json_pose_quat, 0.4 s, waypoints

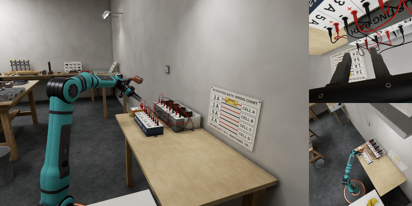R 729 363 233, 65 -46 -60, 59 81 2, 37. Camera 76 -890 619, 51 81 -28, 85 -53 1
{"arm": {"position": [0.729, 0.363, 0.233], "rotation": [0.427, 0.281, 0.850, -0.128], "gripper": 0.037}}

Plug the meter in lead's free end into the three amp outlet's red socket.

{"arm": {"position": [0.654, 0.447, 0.306], "rotation": [0.314, 0.227, 0.918, -0.084], "gripper": 0.052}}
